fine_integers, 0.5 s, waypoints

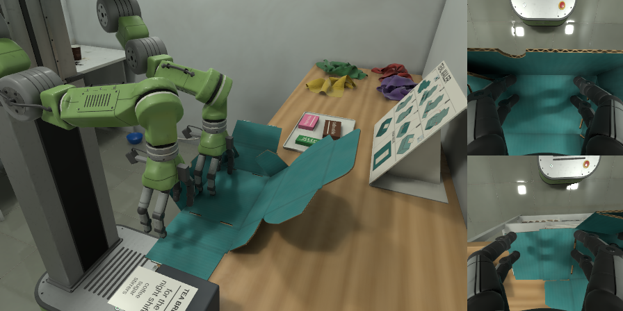R 457 -189 852, 0 1 -100, 2 100 1, 92, tips 18 -53 147, 18 54 147, -18 53 147, -18 -53 147. L 469 16 817, 1 0 -100, 2 100 0, 91, tips 19 53 146, 18 -54 146, -18 -53 147, -18 53 147. Base. Camera 783 -632 1317, -32 80 -51, 92 39 2
45715,-18857,85170,-245,-31407,-81,9155,1839,-5320,14675,1842,5434,14652,-1842,5286,14676,-1842,-5303,14664,46903,1645,81722,239,31328,-4,9074,1854,5293,14637,1842,-5380,14630,-1842,-5308,14668,-1842,5282,14669,0,0,0

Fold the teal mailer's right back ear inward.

49105,-22647,85469,-6077,-30774,-40,9083,1839,-5338,14673,1842,5374,14665,-1842,5384,14676,-1842,-5174,14778,50994,1716,82534,246,31450,-74,9041,1860,5345,14629,1842,-5318,14633,-1842,-5380,14653,-1842,5258,14644,5,19,-1
